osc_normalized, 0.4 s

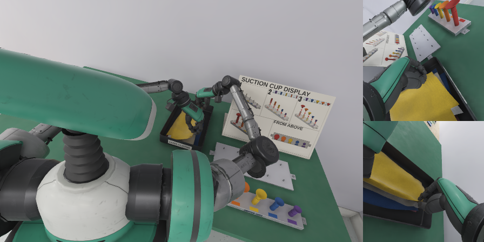R 620 -323 68, 14 -4 -99, 45 89 3, 0, tips 14 34 125, 22 47 125, 4 48 125, -12 47 121, -28 49 109. L 441 -265 70, 1 -1 -100, 31 95 0, 0, tips 17 -53 120, 21 -67 124, 4 -44 124, -13 -54 122, -28 -56 109. Base. Camera -110 -142 619, 74 -9 -67, -2 -99 11

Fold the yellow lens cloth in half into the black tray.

[-0.003, -0.018, -0.047, -0.004, -0.013, 0.014, 1.00, 0.000, 0.000, 0.000, 0.000, 0.000, 0.000, 0.000, 0.000, 0.000, 0.000, 0.000, 0.000, 0.000, 0.000, 0.000, 0.000, -0.010, -0.047, 0.013, -0.005, 0.000, 0.99, 0.000, 0.000, 0.000, 0.000, 0.000, 0.000, 0.000, 0.000, 0.000, 0.000, 0.000, 0.000, 0.000, 0.000, 0.000, 0.000, 0.000, 0.000]
